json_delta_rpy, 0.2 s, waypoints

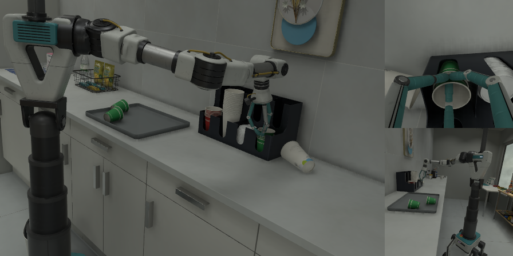R 221 -821 1007, 14 -16 -98, 97 20 11, 2, tips 0 -7 199, 7 3 199, -7 4 200. Base. Camera -1255 -539 1486, 95 0 -31, 3 -100 8

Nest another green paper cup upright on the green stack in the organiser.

{"arm": {"position": {"x": -0.1, "y": 0.0, "z": -0.3}, "grip": 0.03, "thumb": {"thumb_x": 0.0, "thumb_y": -0.9, "thumb_z": -0.1}, "index": {"index_x": 0.9, "index_y": 0.6, "index_z": -0.2}, "middle": {"middle_x": -0.6, "middle_y": 0.4, "middle_z": -0.4}}}
